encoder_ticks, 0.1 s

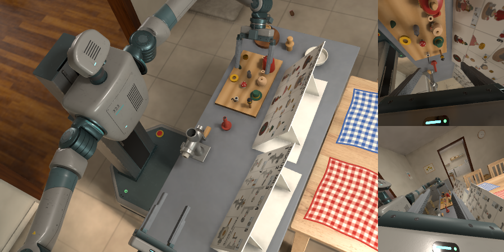R joints 114 73 -108 94 6 70 128, 543 -295 1189, -1 100 0, 84 1 -55, 70. L joints 73 86 -66 109 129 -74 106, 481 389 956, 11 -69 -72, 99 0 15, 128. Torso joints 593. Base. Camera 925 -473 2275, -37 34 -86, 87 46 -19
3347,2877,815,3119,2112,2845,3500,70,2874,3030,1297,3290,3517,1211,3253,128,593,0,0,2048

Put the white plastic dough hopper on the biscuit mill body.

3344,2877,814,3120,2112,2845,3497,70,2920,2993,1305,3195,3411,1086,3241,128,596,0,0,2048
